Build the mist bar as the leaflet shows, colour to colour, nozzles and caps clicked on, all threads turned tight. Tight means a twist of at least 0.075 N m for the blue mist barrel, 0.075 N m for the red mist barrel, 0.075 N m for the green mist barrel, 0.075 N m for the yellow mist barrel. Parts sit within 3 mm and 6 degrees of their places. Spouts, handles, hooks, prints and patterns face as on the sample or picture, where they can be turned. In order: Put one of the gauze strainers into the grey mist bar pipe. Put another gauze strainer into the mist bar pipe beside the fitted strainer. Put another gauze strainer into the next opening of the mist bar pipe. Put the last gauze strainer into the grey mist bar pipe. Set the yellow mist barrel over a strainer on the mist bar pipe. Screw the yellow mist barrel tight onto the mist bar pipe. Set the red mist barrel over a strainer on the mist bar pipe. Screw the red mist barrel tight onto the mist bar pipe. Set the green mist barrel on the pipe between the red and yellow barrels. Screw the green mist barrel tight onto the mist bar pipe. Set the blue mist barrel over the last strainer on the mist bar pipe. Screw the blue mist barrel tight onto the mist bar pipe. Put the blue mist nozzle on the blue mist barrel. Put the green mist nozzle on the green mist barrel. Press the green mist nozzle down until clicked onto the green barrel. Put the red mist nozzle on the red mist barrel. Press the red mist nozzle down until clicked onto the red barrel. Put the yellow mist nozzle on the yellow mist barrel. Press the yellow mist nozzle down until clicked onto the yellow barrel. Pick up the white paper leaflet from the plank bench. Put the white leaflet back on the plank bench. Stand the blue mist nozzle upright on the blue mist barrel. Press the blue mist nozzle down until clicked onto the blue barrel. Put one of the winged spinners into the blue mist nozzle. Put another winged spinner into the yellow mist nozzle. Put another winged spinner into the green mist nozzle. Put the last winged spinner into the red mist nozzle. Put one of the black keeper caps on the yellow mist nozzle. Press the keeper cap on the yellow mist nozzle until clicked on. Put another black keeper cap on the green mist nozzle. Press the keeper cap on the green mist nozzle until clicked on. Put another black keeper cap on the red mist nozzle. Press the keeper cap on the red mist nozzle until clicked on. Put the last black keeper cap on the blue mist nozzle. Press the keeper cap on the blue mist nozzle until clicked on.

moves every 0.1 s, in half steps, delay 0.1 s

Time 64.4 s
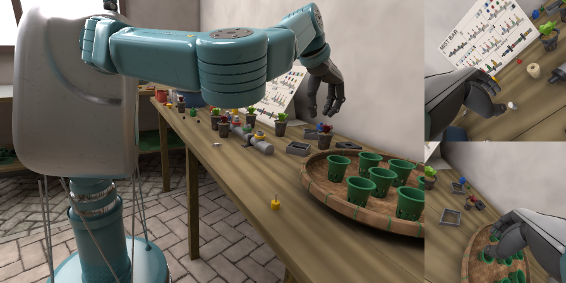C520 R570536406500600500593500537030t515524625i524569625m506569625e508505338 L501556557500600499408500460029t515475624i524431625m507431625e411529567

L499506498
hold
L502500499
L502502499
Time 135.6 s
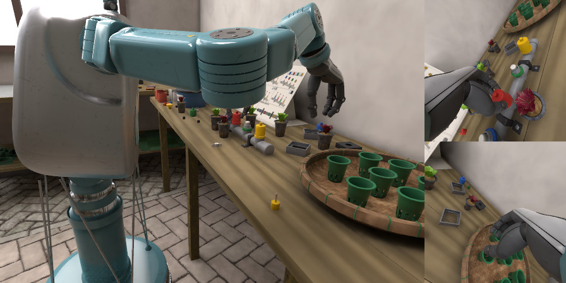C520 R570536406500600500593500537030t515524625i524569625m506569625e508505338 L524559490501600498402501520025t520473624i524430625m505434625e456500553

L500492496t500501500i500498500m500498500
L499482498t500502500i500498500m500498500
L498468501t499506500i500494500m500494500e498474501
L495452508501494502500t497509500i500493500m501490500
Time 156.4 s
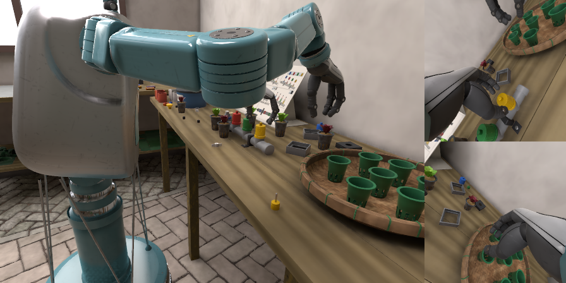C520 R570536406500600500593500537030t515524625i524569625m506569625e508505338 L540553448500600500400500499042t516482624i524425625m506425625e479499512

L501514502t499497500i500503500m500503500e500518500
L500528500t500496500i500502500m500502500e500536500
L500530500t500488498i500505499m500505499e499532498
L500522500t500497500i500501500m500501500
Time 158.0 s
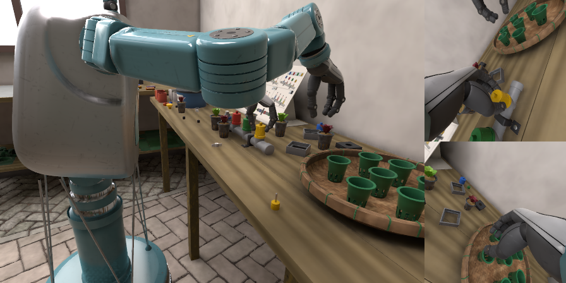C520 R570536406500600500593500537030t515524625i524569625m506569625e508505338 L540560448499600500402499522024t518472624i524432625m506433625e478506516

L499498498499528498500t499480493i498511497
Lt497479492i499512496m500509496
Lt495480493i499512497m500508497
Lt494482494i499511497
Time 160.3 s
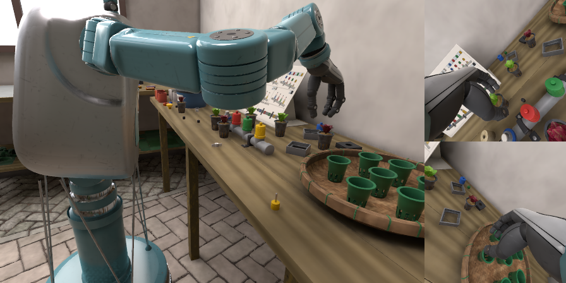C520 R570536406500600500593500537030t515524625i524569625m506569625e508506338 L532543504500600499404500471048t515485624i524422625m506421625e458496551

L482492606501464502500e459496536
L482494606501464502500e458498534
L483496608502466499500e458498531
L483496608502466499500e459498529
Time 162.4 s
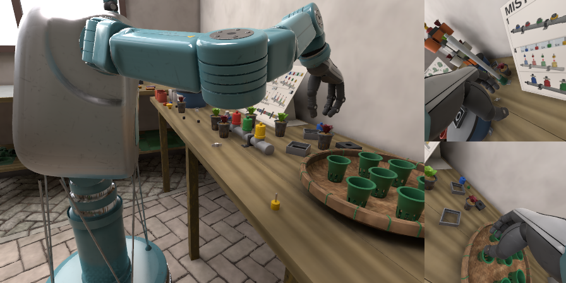C520 R570536406500600500593500537030t515524625i524569625m506569625e508506338 L518540592500600500474500403048t515485624i524422625m506421625e438495566

B503499513
B506498528
B509498542
B511498553
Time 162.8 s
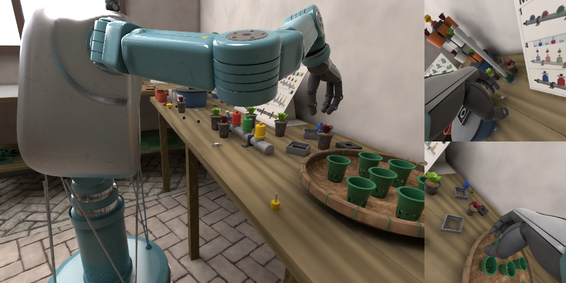C520 R574536420500600500590500544030t515524625i524569625m506569625e517506347 L507540601500600500482500402048t515485624i524422625m506421625e429495568

B513497561
B514496567
B515497570
B515497570
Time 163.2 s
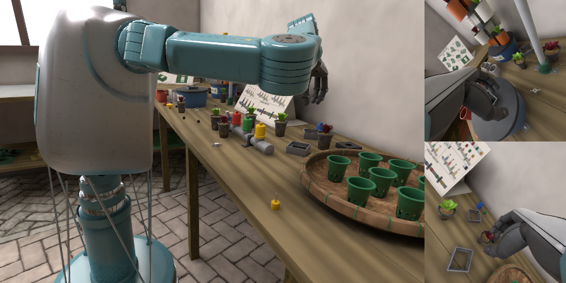C520 R579536456500600500579500561030t515524625i524569625m506569625e538506374 L477540620500600500502500400048t515485624i524422625m506421625e407495572

B515497567
B513497560
B511497551
B508498540
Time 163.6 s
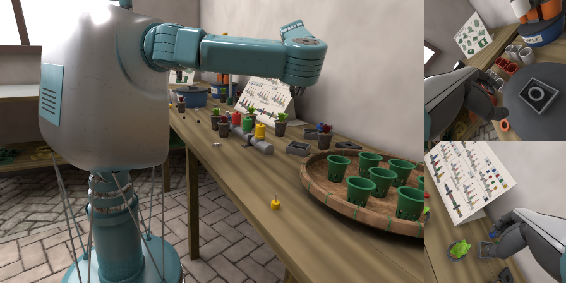C520 R578536488500600500568500574030t515524625i524569625m506569625e550506396 L449540632500600500520500402048t515485624i524422625m506421625e391495573

B506499527
B503499513
hold
hold
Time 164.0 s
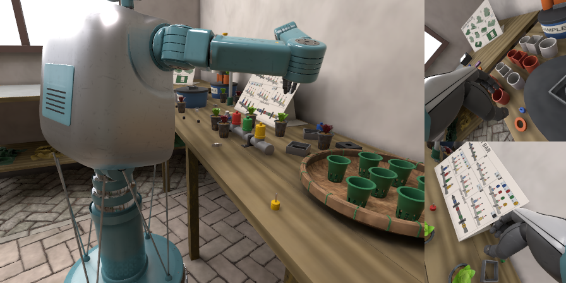C520 R576536500500600500562500578030t515524625i524569625m506569625e556506410 L437540635500600500526500404048t515485624i524422625m506421625e381495571

hold
hold
hold
hold
R534512497500514500500t500496500i500504500m500504500
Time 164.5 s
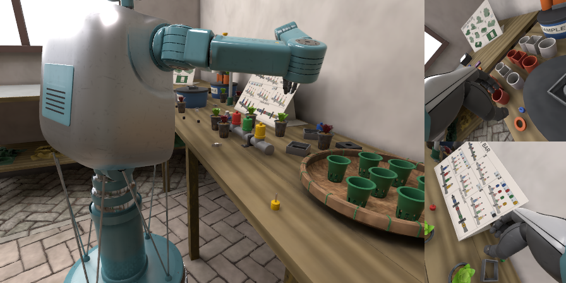C520 R576536500500600500562500578030t515524625i524569625m506569625e556506410 L437540635500600500526500404048t515485624i524422625m506421625e381495571

R566524496500528500500t500492500i500509500m500509500
R585532496500534500500
R588534494500534500500t500495500
R588534494500534500500i500501500
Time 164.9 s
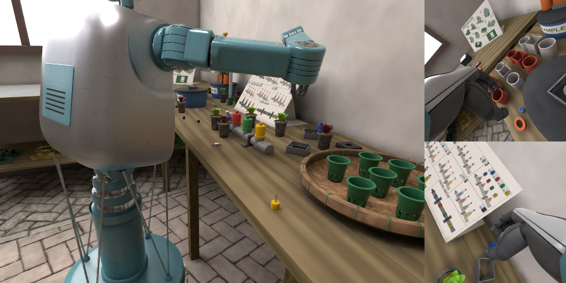C520 R590541499499600500576500565045t515517625i524577625m506577625e556508414 L437540635500600500526500404048t515485624i524422625m506421625e381495571

R588534494499534498500
R585532496501534497500
R575528495501530497500
R546526497499518498500
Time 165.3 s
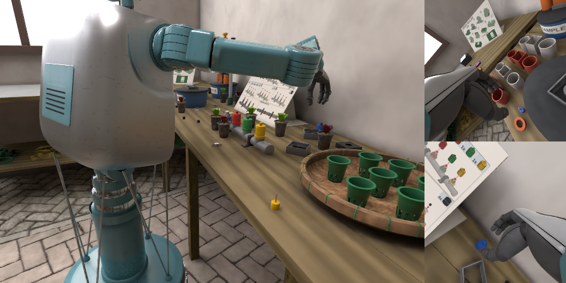C520 R606548498499600500589501546047t515516625i524578625m506578625e556509420 L437540635500600500526500404048t515485624i524422625m506421625e381495571

R516524499
R503516501
R500506500502500499500
hold
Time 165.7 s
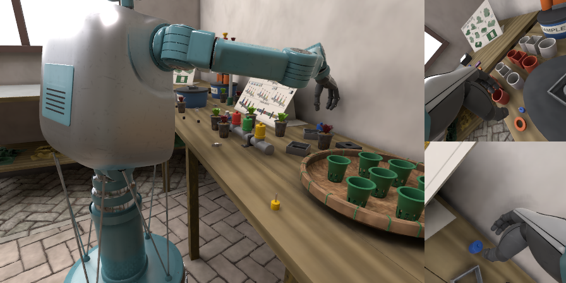C520 R612553497500600499592501539047t515516625i524578625m506578625e556511423 L437540635500600500526500404048t515485624i524422625m506421625e381495571

hold
R498526501500498500500
R498554501500496500500
R500570500
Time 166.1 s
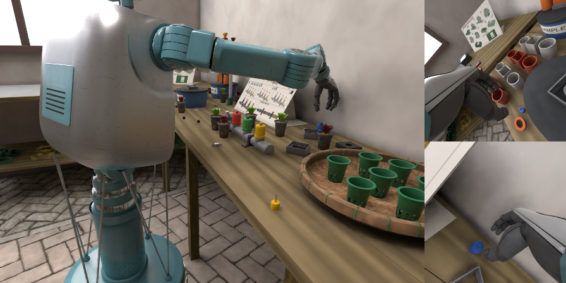C520 R612557497500600500592500540047t515516625i524578625m506578625e555513423 L437540635500600500526500404048t515485624i524422625m506421625e381495571

R500570500
R500556500
R500540500
R500524500
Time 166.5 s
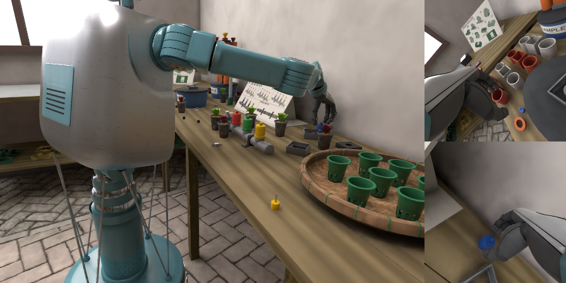C520 R612569497500600500591500541047t515516625i524578625m506578625e555517423 L437540635500600500526500404048t515485624i524422625m506421625e381495571

R500514500
hold
R500502500
hold
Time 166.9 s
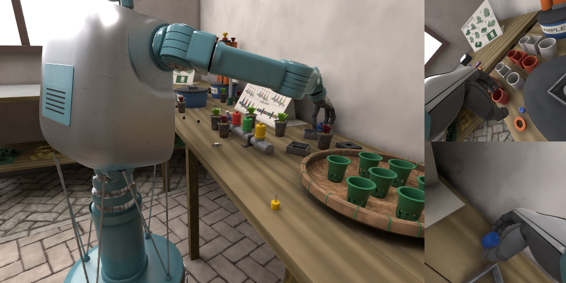C520 R612572497500600500591500541047t515516625i524578625m506578625e554518423 L437540635500600500526500404048t515485624i524422625m506421625e381495571

hold
R500502500t500506500i500495500m500495500
Rt500512500i500489500m500489500
Rt500512500i500488500m500488500
Rt500503499i500499500m500499500
Rt501508498i499497499m500498499
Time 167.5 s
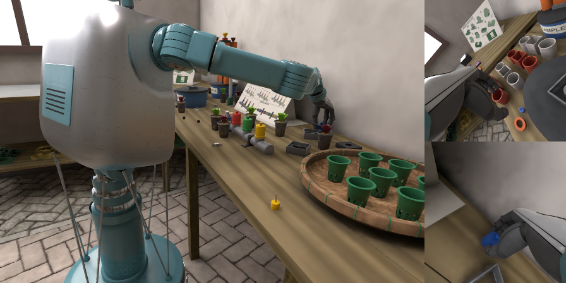C520 R612573497500600500591500541028t515525625i524568625m506569625e554518423 L437540635500600500526500404048t515485624i524422625m506421625e381495571

Rt501514496i499495498m500495498
Rt501514496i499492498m500493497
R500496500t501513497m500493498
R500482500
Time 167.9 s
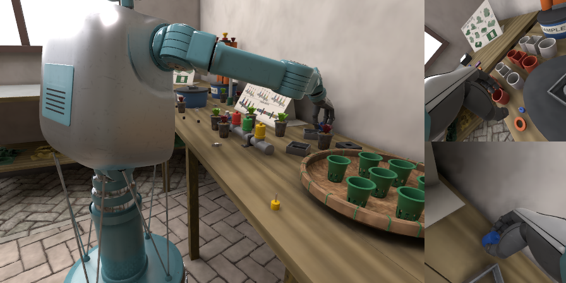C520 R612573497500600500591500541025t516528624i524568625m506569625e554518423 L437540635500600500526500404048t515485624i524422625m506421625e381495571

R496466498500496500500
R488446489500484500500
R476432477500474500500
R454426465500468500500
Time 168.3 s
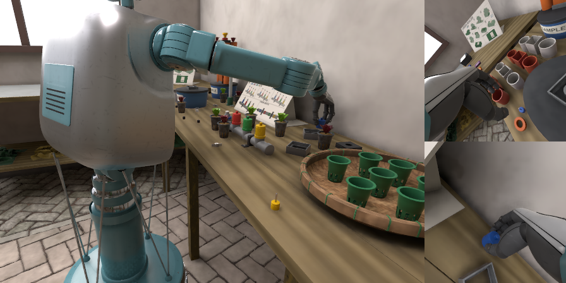C520 R611566497500600500589500545025t516528624i524568625m506568625e555515420 L437540635500600500526500404048t515485624i524422625m506421625e381495571

R435430458500466500500
R422438459500464500500
R414446465498464501500
R407454474499466503500
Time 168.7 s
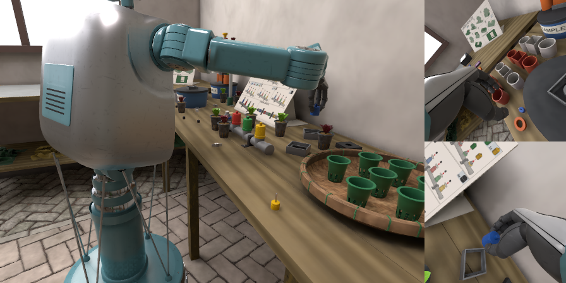C520 R596549488501600500573499568025t516528624i524568625m506568625e553507400 L437540635500600500526500404048t515485624i524422625m506421625e381495571

R402458484499466503500
R398464496499464503500
R396468507499464503500
R396474519499464503500
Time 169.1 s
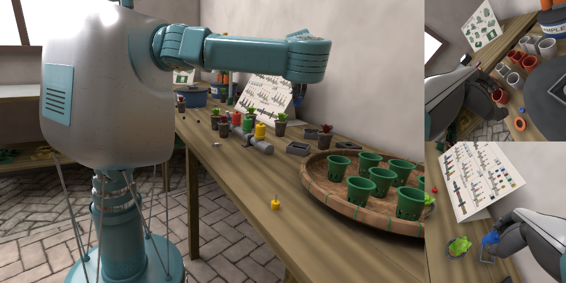C520 R578542485501600500556499583025t516528624i524568625m506568625e551504393 L437540635500600500526500404048t515485624i524422625m506421625e381495571

R395478529500464500500
R398484537500466500500
R399490543499466503500
R402494548499464503500e516506559
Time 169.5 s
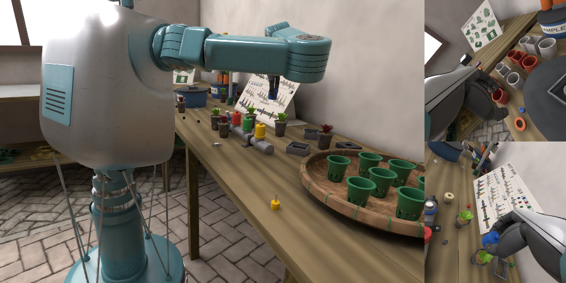C520 R555537490501600500532499595025t516528624i524568625m506568625e552504396 L437540635500600500526500404048t515485624i524422625m506421625e381495571

R405498551501464502500
R406504553500466500500t500513497
R405510551500466500500
R403518545500466500500
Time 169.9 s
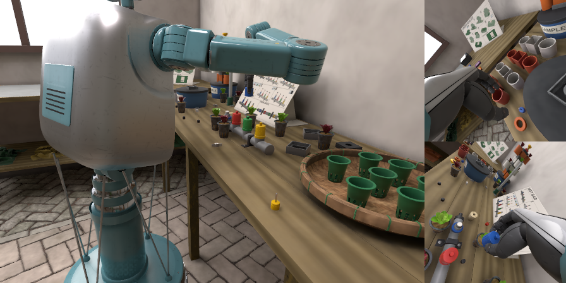C520 R532537503501600500503500600025t515528624i524568625m506568625e556508415 L437540635500600500526500404048t515485624i524422625m506421625e381495571

R408526535501468502500
R444528519501480502500
R480526506
R498516501
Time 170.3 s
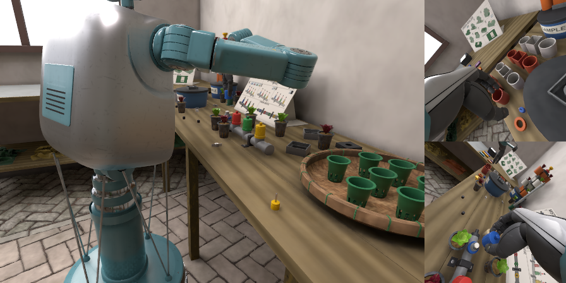C520 R516542509500600500485500599025t515528624i524568625m506568625e556512424 L437540635500600500526500404048t515485624i524422625m506421625e381495571

hold
hold
hold
R502526499
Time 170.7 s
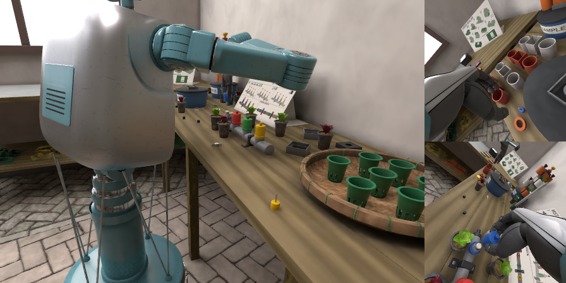C520 R517543509500600500485500599025t515528624i524568625m506568625e556512424 L437540635500600500526500404048t515485624i524422625m506421625e381495571

R501552497
R501556497
R500546500
R500536500
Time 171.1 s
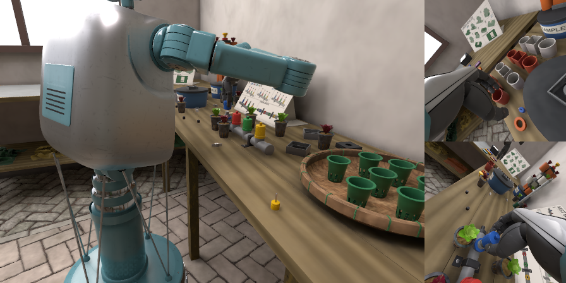C520 R517554509500600500485500599025t515528624i524568625m506568625e555517421 L437540635500600500526500404048t515485624i524422625m506421625e381495571

R500526500
R500520500
R500514500500504500500
R500508500498526501500
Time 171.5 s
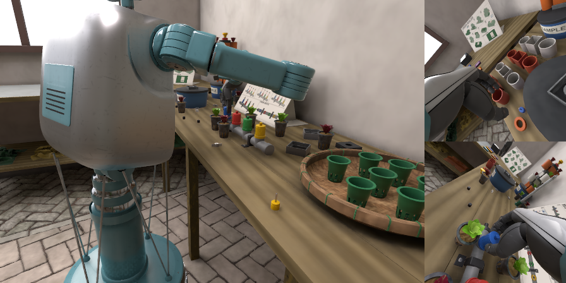C520 R517558509500600500485500599025t515528624i524568625m506568625e554519421 L437540635500600500526500404048t515485624i524422625m506421625e381495571

R502506499498552501500
R502506499500568500500
R502506499500568500500
R502506499500546500500
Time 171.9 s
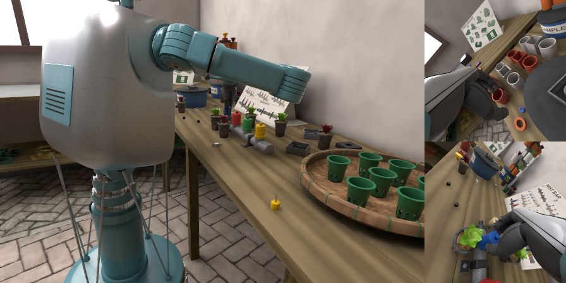C520 R517558509500600501528499596025t515528624i524568625m506568625e553522426 L437540635500600500526500404048t515485624i524422625m506421625e381495571

hold
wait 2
R500500500500500500500
hold
hold
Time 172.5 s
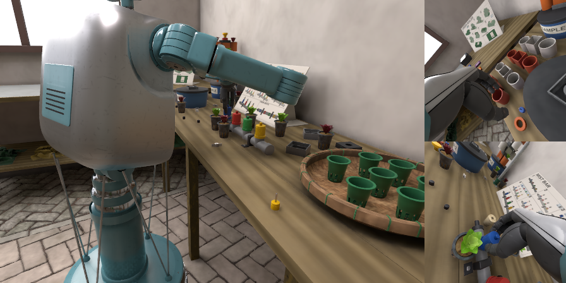C520 R516558509500600501536499593025t515528624i524568625m506568625e552523428 L437540635500600500526500404048t515485624i524422625m506421625e381495571

hold
R500500500
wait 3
Rt500509497i499495499m500495498
R502504499t500503500i500499500m500499500
R502506499497500499500t500499500i500501500m500501500
Rt500499500i500501500m500502500
Rt500498500i500502500m500502500
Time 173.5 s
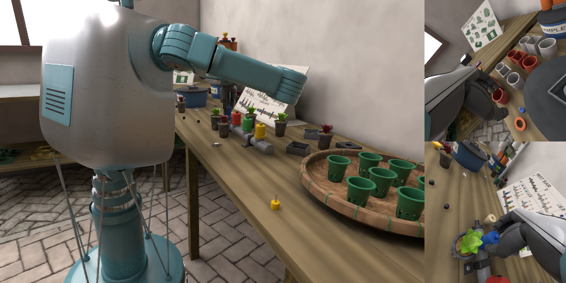C520 R517559509500600500536500593028t515526624i524569625m506570625e552523428 L437540635500600500526500404048t515485624i524422625m506421625e381495571

Rt500498500i500502500m500502500
Rt500493500i500506500m500505500
Rm500503500
Ri500503500m500502500
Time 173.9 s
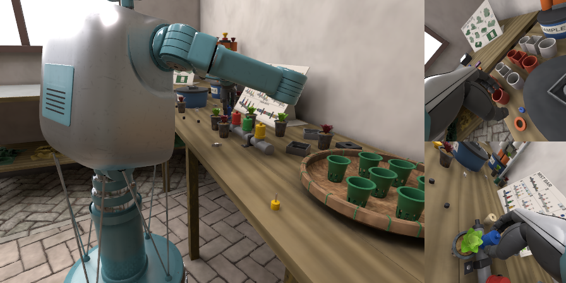C520 R517559509500600500536500593037t515522624i524574625m506574625e552523428 L437540635500600500526500404048t515485624i524422625m506421625e381495571

hold
Ri500499500
R502496503
R503490508
R501488509
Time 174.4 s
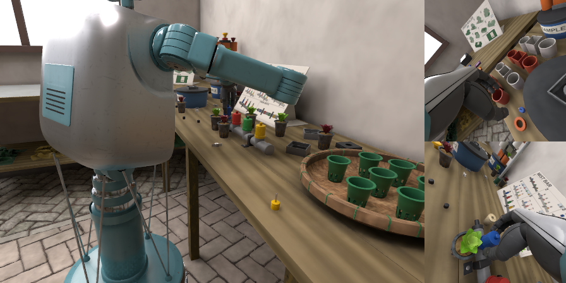C520 R517558509500600500536500593041t515519624i524575625m506574625e553523429 L437540635500600500526500404048t515485624i524422625m506421625e381495571

R499490513500498500500
R484494527500490500500
R473498543500482500500
R491500553500478500500t501502500
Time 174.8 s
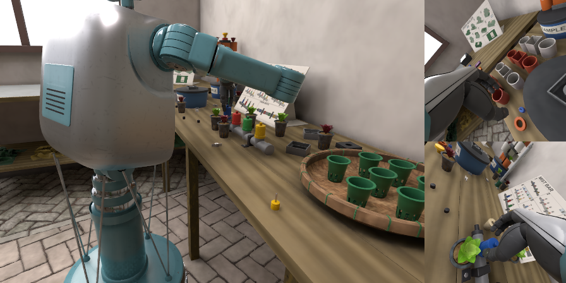C520 R515557513500600500531500595043t515516625i524575625m506574625e552523432 L437540634500600500526500404048t515485624i524422625m506421625e381495571

R520502546500476500500t500503500
R542502521500476500500t499504499
R549502495500476500500t496502499
R535502466500476500500t494498500
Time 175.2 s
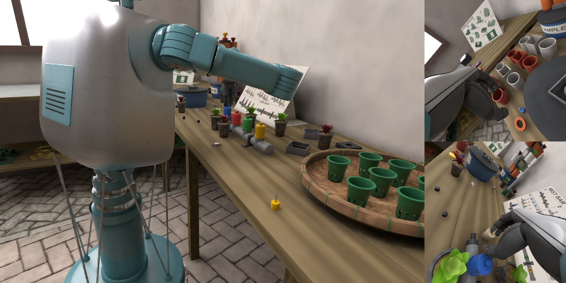C520 R519557521500600499514501599035t519524624i524575625m506574625e552522436 L437540635500600500526500404048t515485624i524422625m506421625e381495571

R512504448502476499500t495494501
R477504448501476502500t498492501
R452502466501476502500t501493501
R444500498500478500500t503496501
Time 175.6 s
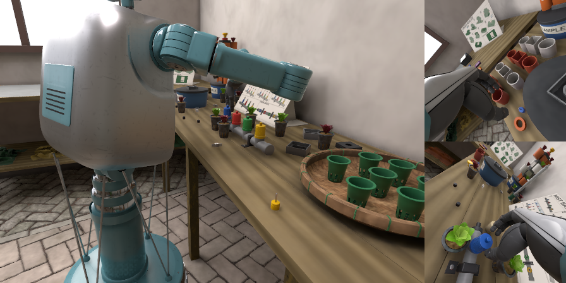C520 R519557512500600500496500600042t511518624i524575625m506574625e554520424 L437540634500600500526500404048t515485624i524422625m506421625e381495571

R452502526498480501500t504500500
R480502546498488501500t503502500
R512502552500496500500t502504500
R540500534t499505500
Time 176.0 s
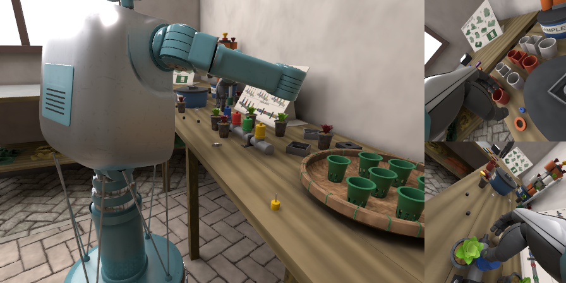C520 R511557519499600500484500599044t521516625i524575625m506574625e552521434 L437540635500600500526500404048t515485624i524422625m506421625e381495571

R558502506t494504499
R552504469t492499500
R525504446t494493500
R486504448t499491501
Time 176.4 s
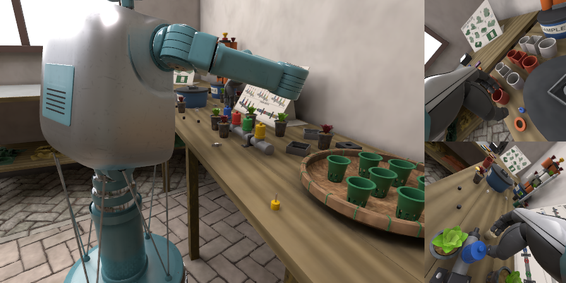C520 R520557517500600500485500599035t512525623i524575625m506574625e553520430 L437540635500600500526500404048t515485624i524422625m506421625e381495571

R459502465t502493501
R448502497t504497501
R457502530t504500500
R486502549t503503500
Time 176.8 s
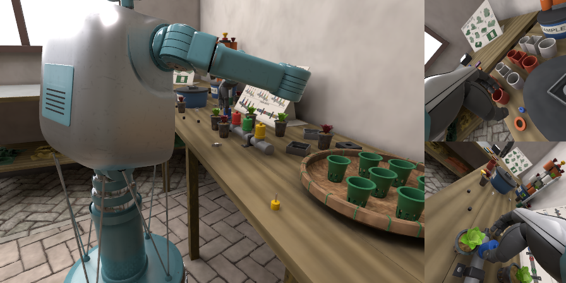C520 R511558514500600500484500599047t515513625i524575625m506574625e553521429 L437540634500600500526500404048t515485624i524422625m506421625e381495571

R518502550t501505500
R546502528t498506500
R558502498t494504499
R546504464t492498500
